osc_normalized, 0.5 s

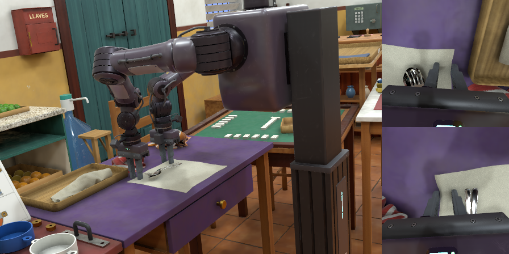R 528 -87 813, 0 0 -100, -100 0 0, 24. L 528 89 813, 0 0 -100, 100 0 0, 24. Base. Camera -557 1165 1341, 59 -77 -24, -81 -58 -11

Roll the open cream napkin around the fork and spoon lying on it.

[-0.004, 0.003, -0.001, 0.000, 0.004, 0.001, 0.66, 0.000, -0.003, 0.002, -0.001, 0.004, -0.001, 0.66, 0.000, 0.000, 0.000]
